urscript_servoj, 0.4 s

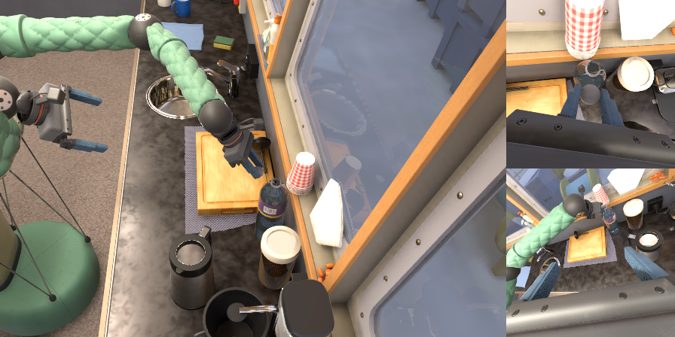R joints 59 76 -11 135 -89 84 55, 554 -373 554, 73 32 -60, 15 -94 -31, 110. L joints 96 0 -90 70 65 -70 -124, 939 -297 305, 57 -18 -80, -32 -95 -1, 31. Torso joints 669. Camera 765 -1111 1199, 13 67 -73, 99 -12 7
servoj([1.0309, 1.3293, -0.1849, 2.3566, -1.5510, 1.4732, 0.9587]) # right
rq_move(0) # right
servoj([1.6754, -0.0020, -1.5625, 1.2238, 1.1339, -1.2293, -2.1616]) # left
rq_move(183) # left
set_torso([0.669])

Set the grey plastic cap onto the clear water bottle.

servoj([1.0323, 1.3286, -0.1855, 2.3570, -1.5511, 1.4743, 0.9593]) # right
servoj([1.6733, -0.0110, -1.5569, 1.1950, 1.1342, -1.2164, -2.1776]) # left
rq_move(253) # left
